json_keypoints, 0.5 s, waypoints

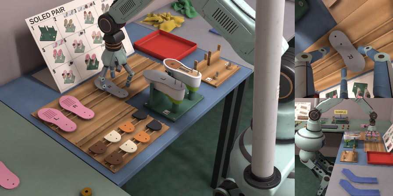R 552 64 39, 0 0 -100, 90 44 0, 80, tips 0 -48 147, 41 24 147, -41 24 147. Base. Camera -300 861 849, 52 -60 -61, -75 -66 1
{"arm": {"points": [551.9, 64.2, 159.3, 507.2, 42.5, 39.3, 596.8, 86.2, 39.4], "thumb": [0.0, -48.2, 146.6], "index": [41.4, 23.9, 146.7], "middle": [-41.1, 23.9, 146.5]}, "base": [0.0, 0.0, 0.000]}

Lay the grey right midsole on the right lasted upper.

{"arm": {"points": [551.5, 63.0, 141.3, 507.3, 41.8, 20.9, 596.8, 86.9, 21.8], "thumb": [0.0, -48.4, 146.6], "index": [42.1, 23.8, 146.7], "middle": [-41.3, 24.2, 146.6]}, "base": [-0.2, -0.1, 0.000]}
